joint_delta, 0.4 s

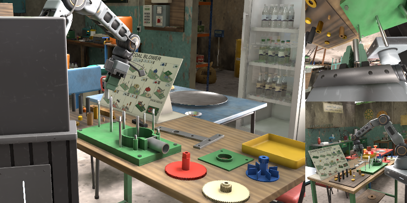R joints 49 24 100 11 78 23, 346 -271 179, -9 40 -91, -97 -23 0, 16. Torso joints 474. Base. Camera -1087 -109 474, 95 -22 -24, -22 -97 1

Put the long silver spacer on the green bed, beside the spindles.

R579396563465555440495 B500500500
